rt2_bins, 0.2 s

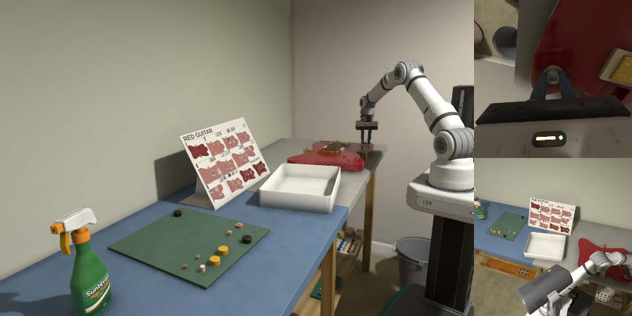R -340 -513 63, 0 0 -100, 57 -82 0, 22. Base. Camera 1425 274 501, -66 -70 -26, -71 70 -5

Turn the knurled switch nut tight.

0 128 128 128 128 128 42 217 128 128 128
